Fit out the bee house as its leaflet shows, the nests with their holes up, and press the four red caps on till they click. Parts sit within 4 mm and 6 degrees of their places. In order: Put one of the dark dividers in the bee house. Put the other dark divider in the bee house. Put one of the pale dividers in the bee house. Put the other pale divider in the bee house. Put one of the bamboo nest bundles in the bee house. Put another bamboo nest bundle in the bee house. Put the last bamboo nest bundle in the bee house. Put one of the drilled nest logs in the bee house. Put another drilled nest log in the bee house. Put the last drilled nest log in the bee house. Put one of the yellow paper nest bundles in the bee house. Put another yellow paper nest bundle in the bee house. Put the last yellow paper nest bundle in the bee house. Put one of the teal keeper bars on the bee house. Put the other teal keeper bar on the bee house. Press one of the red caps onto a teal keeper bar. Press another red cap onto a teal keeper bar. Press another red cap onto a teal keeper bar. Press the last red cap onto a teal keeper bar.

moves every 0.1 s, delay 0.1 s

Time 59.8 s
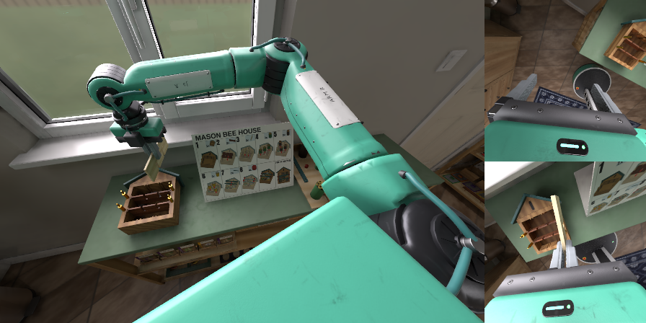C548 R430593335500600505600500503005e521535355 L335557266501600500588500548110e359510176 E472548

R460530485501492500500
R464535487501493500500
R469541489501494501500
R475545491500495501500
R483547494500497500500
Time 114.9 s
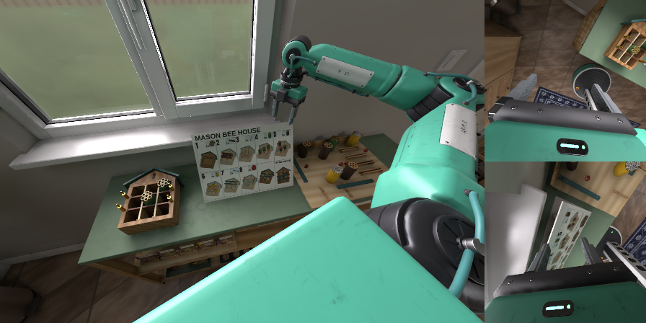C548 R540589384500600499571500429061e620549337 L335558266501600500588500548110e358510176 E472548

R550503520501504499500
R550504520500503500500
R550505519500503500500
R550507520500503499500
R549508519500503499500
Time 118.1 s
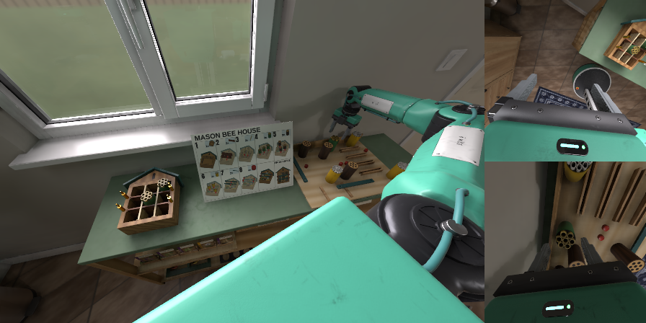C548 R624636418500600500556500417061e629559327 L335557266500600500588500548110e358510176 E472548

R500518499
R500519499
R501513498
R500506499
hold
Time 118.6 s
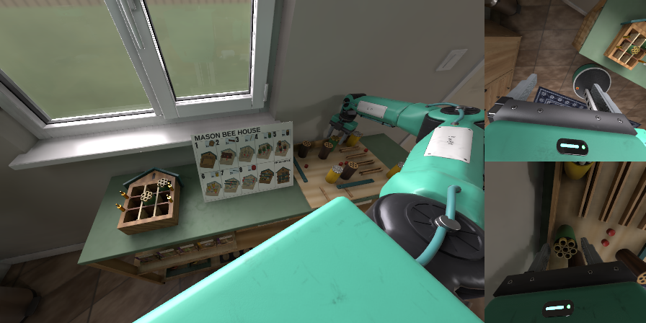C548 R624645418500600500556500417061e627561329 L335557266501600500588500548110e358510176 E472548

hold
R500499499500500500477
hold
hold
hold
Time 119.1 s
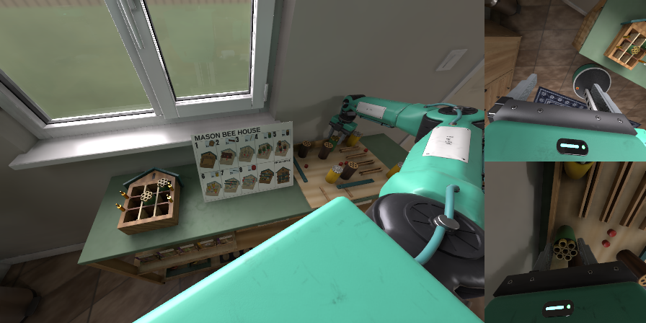C548 R624646418500600500556500417045e627561329 L335557266501600500588500548110e358510176 E472548

R500497499
R499490498500500500492
R498479498
R497464497
R495452496
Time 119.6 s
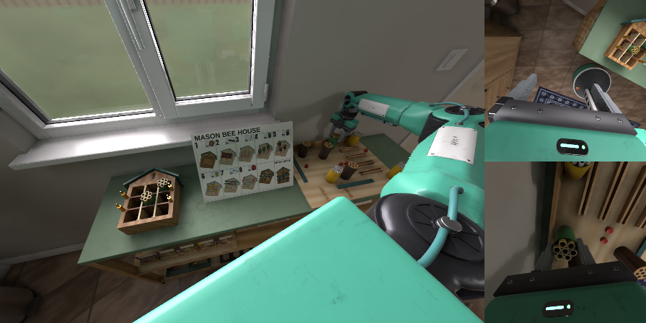C548 R623639418500600500556500417045e628561328 L335557266500600500588500548110e358510176 E472548

R491447494
R486447492
R481448491
R477451489
R472454486
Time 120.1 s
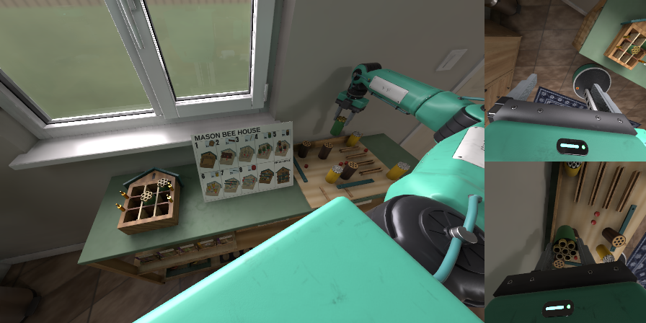C548 R616611415501600500556500417045e632557323 L335557266500600500588500548110e358510176 E472548

R468457484500500501500
R465461483
R461464481
R457468480e496493504
R455472479e494492506
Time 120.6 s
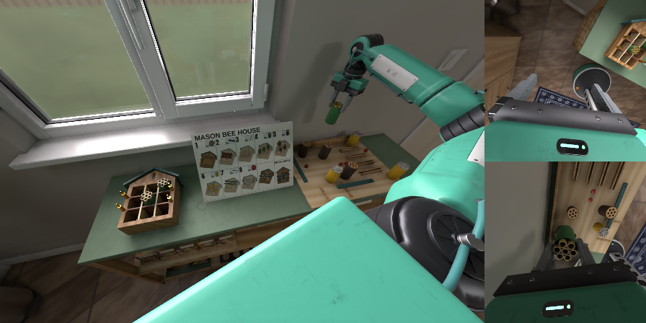C548 R597590406500600501556501417045e633555321 L335557266500600500588500548110e358510176 E472548

R454477478e493493508
R452481476
R451484476
R450487476
R450489477
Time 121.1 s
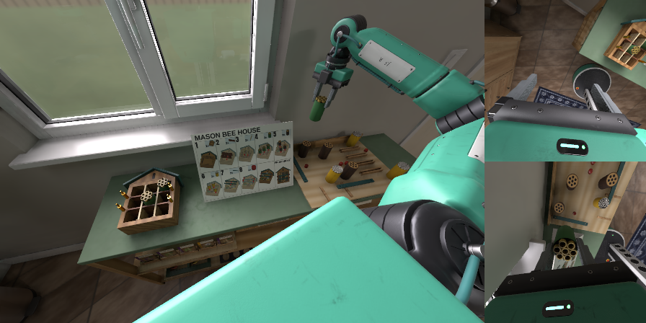C548 R572578394500600501556500417045e630552325 L335557266501600500588500548110e358510176 E472548

R449491476
R449493476e482488518
R449495476e481487518
R450496476
R450497475
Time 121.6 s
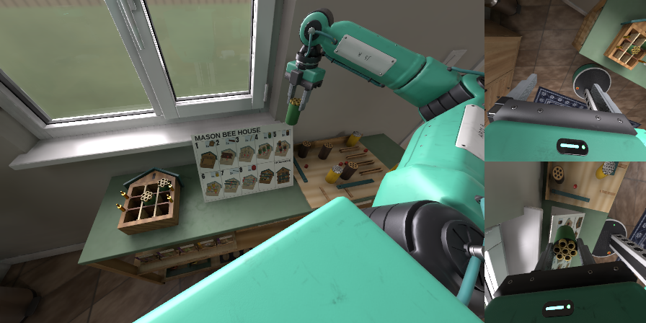C548 R544575381500600501556500417045e622546334 L335557266501600500588500548110e358510176 E472548

R450498475
R450499476e470487521
R450499476e466486521
R450499476e463487521
R450499476e461488520
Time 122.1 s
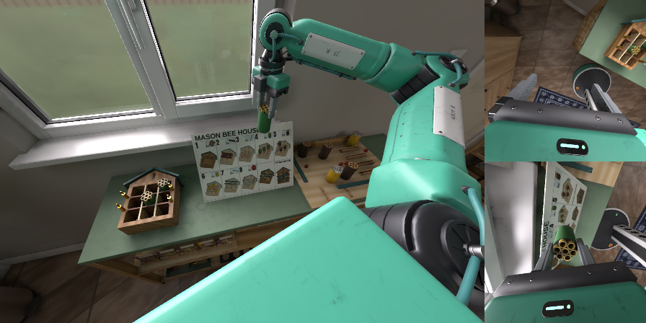C548 R516574368501600500556500417045e607540345 L335557266501600500588500548110e359510176 E472548

R450499476e458488519
R451499476e456489517
R452499476e453490515
R451500476e452490513
R451501476e451490510
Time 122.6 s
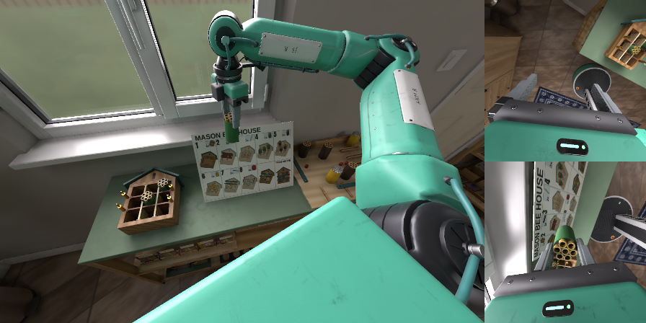C548 R488574355501600500556500417045e583533355 L335557266501600500588500548110e359510176 E472548

R451501475e449492508
R451501476e448493505
R452503476e448495502
R453505477e449498500
R452506477e448498497
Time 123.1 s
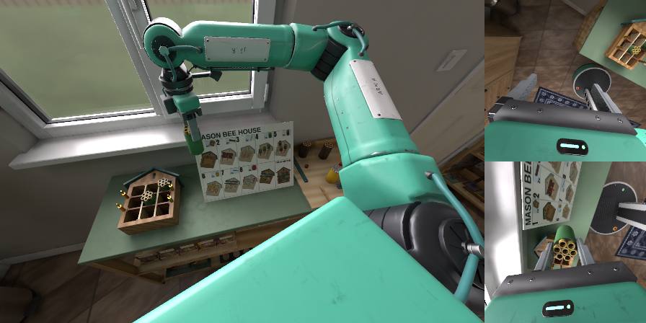C548 R460576342501600500556500417045e555528359 L335557266501600500588500548110e359510176 E472548

R452507477e448499494
R453509477e448503492
R453511477e449504489
R454515478e451506487
R456518478
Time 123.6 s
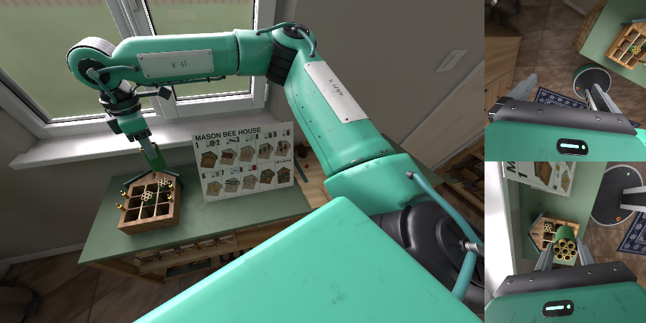C548 R433581329501600500556500417045e526528355 L335557266501600500588500548110e359510176 E472548

R457522479500500501500
R459525480
R461530482
R464535484
R470540486
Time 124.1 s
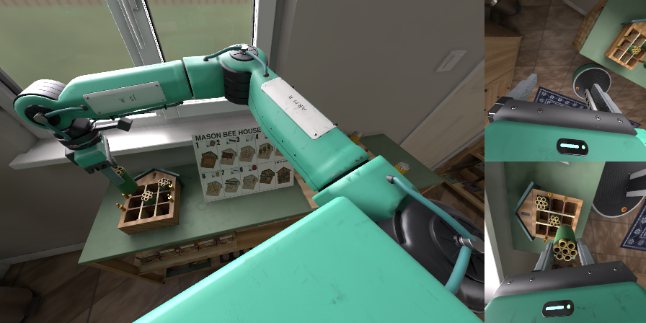C548 R410596318501600500556499417045e501535346 L336557266501600500588500548110e359510176 E472548

R476545488
R483548492
R489547495
R495537498
R499524499
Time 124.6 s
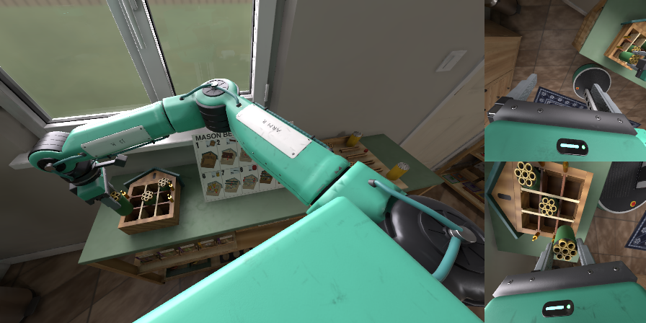C548 R398621313500600500556499417045e488550339 L336557266501600500588500548110e360510176 E472548

R501511500
hold
hold
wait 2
R502499500
R503499501
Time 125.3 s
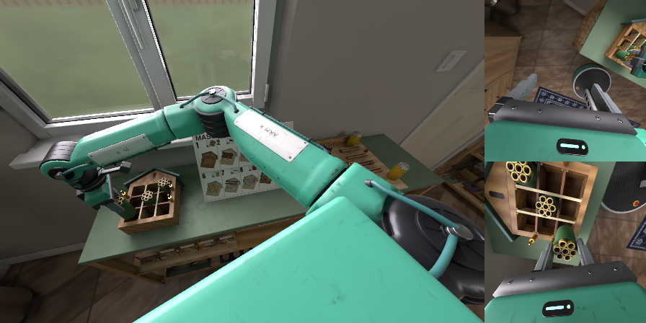C548 R398626313500600500556500417045e487554338 L336557266501600500588500548110e360510176 E472548

hold
hold
hold
R502504499
R502511499
R501518500
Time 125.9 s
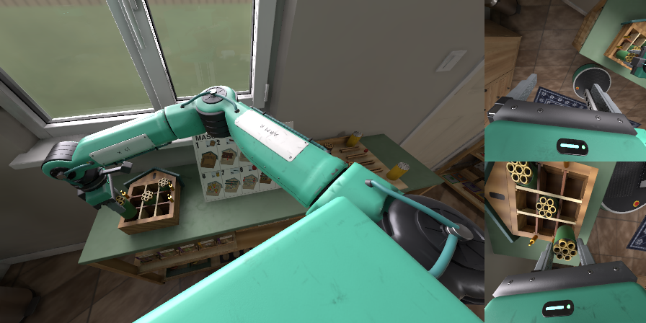C548 R398627313500600500556500417045e487554338 L336557266501600500588500548110e360510176 E472548

R501523500
R501528499
R501528499
R501521499
R502513499
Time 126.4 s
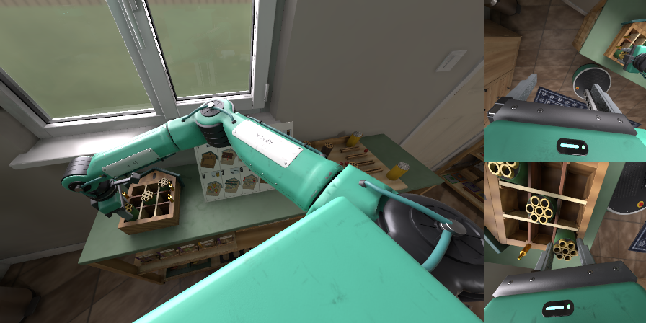C548 R398640313500600500556500417045e486562337 L336557266501600500588500548110e360510176 E472548

R502505500
hold
hold
hold
R502500500500500499510
R502500500501499499508
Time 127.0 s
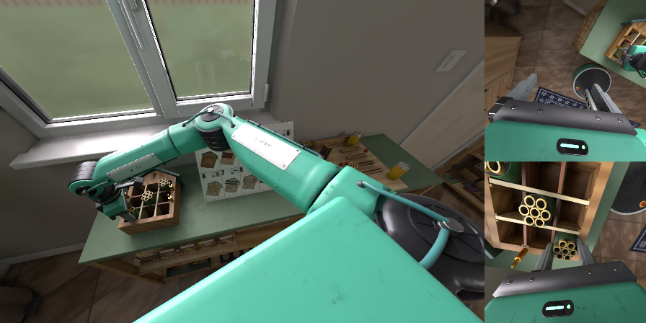C548 R398644313500600500556500417045e485564337 L336557266501600500588500548110e359510176 E472548

hold
R501499499500500500500
R502494500
R503486500
R505472502
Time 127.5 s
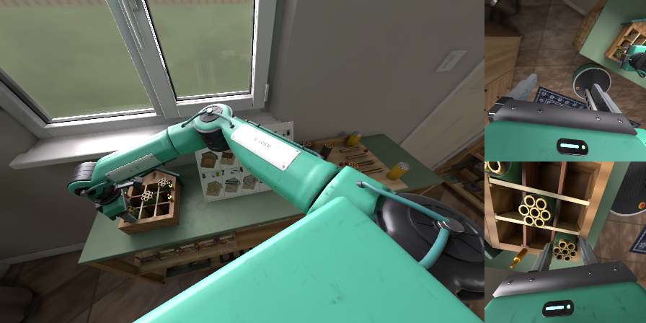C548 R398644313501600500557499418053e485564337 L336557266501600500588500548110e360510176 E472548

R507458503
R512450505500499501500e512469510
R519450508
R525452511500498500500
R531455514
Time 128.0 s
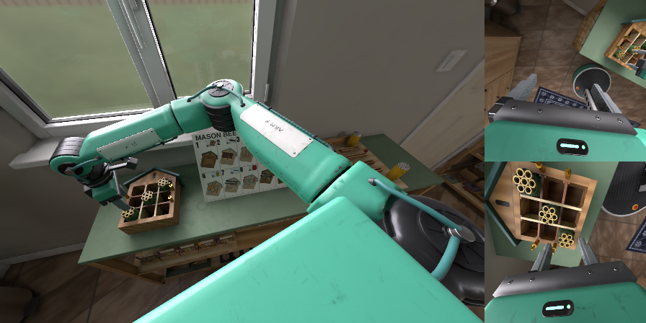C548 R403622316500600501558501418053e492550342 L336557266501600500588499548110e360510176 E472548

R535461517500498499509
R540465519499497499500
R543470520499496500500
R546474522500497500500
R547479523500497499500
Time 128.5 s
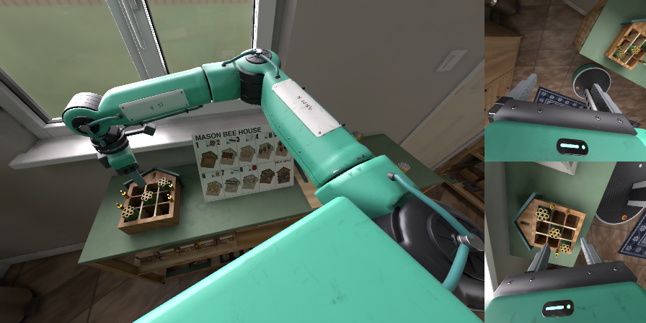C548 R423601325500600500562500422062e512538352 L336557266501600500588499548110e360510176 E472548

R548483524500496499500
R549486524500496499500e548493511
R550488524500497500500
R551490524499497500500
R551491525499496499500
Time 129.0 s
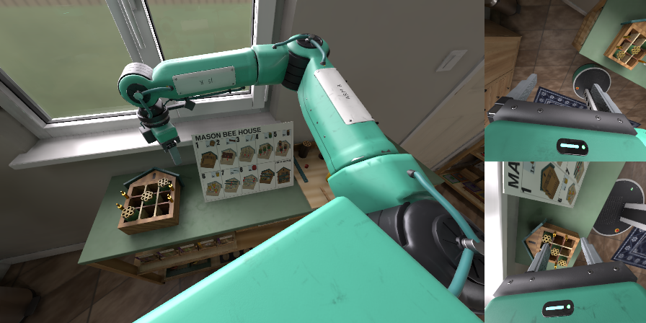C548 R448592338500600501567501426062e540533359 L335557266501600500588499548110e359510176 E472548

R550493525500496499500
R550495524500497499500e550502498
R551496524500497499500e550502495
R551497524500496500500
R550498525500496500500
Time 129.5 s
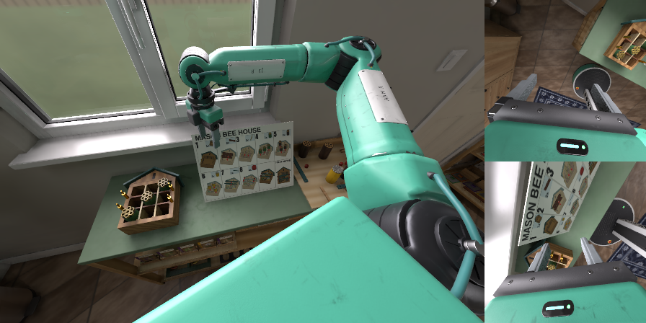C548 R476588352500600500572500430062e569535359 L335557266501600500588499548110e359510176 E472548

R551499525500497499500
R550500524500497499500
R550500524500496500500e542508484
R551499524500496500500e540507482
R550499524500497500500e536509482
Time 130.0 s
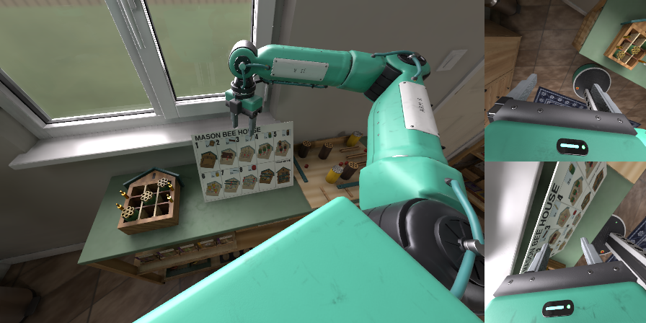C548 R503588366500600500577500436062e595540352 L335557266501600500588500548110e359510176 E472548

R550499524501497499500e533511482
R550500524501497499500e531510481
R549500524500497500500e528509481
R550499524500496500500e524508482
R549501524500496499500e521507483
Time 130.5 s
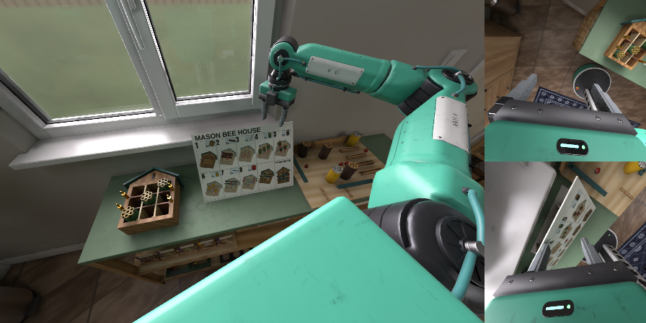C548 R530588380500600500581500441062e615546341 L335557266501600500588500548110e359510176 E472548

R549503524500497499500
R549506524500497500500
R548510523501496500500
R547516522501497499500
R545521521500497499500
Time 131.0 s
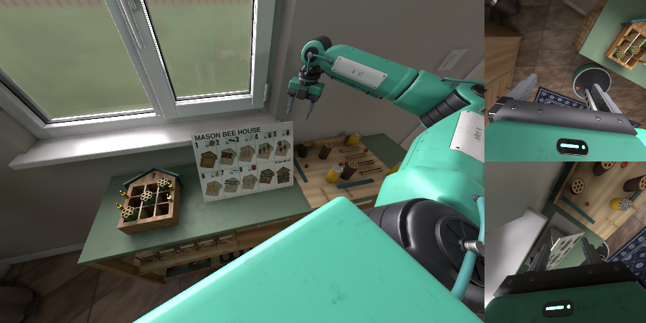C548 R557591394499600500585500447062e625551331 L335557266501600500588500548110e358510176 E472548

R540529519500497500500
R534536517501498500500
R528542514501498499500
R522547510
R515550506501499500500e498504501
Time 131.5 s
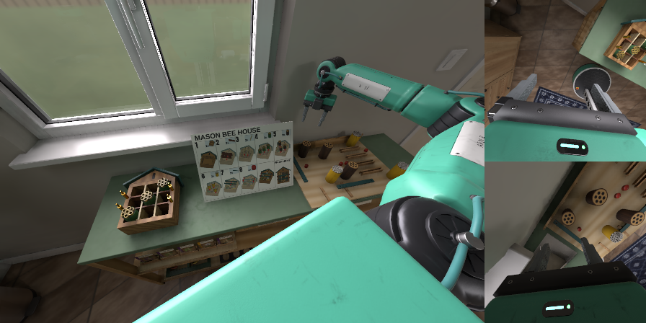C548 R578609404500600499587500451062e629555326 L335557266501600500588500548110e358510176 E472548

R508550503e497504503
R504543501e496505505
R501531499e497504505
R500516499e497501504
R500505499
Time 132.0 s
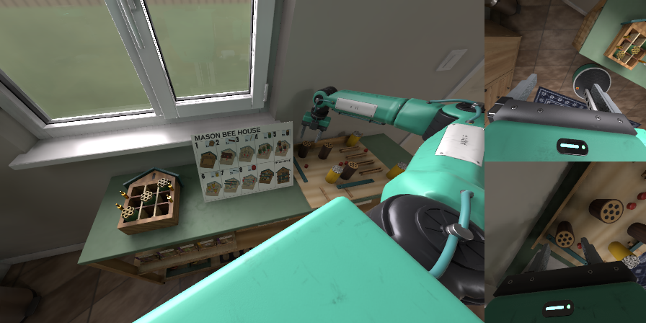C548 R583634406500600500588500452062e629558327 L335557266501600500588500548110e358510176 E472548

hold
hold
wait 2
R499499499
R498499498
hold
